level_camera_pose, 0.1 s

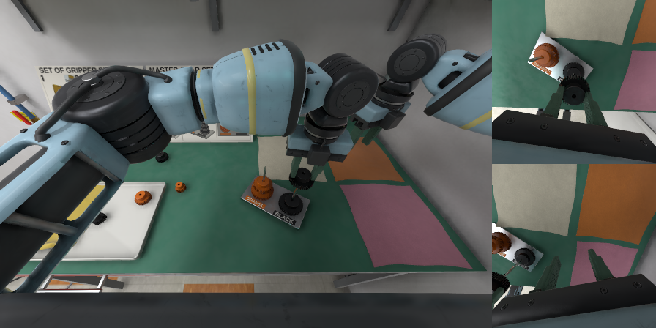R 319 308 352, 0 100 0, 94 0 34, 53. L 141 314 248, 0 100 -1, 98 0 -18, 37. Base. Head 0 49. Camera 1311, 0 75 66, 100 0 0
R580577338500600500594500534053 L535579312500600499598500482037 B500500500 E500500

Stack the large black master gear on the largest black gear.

L535580312500600499598500482000
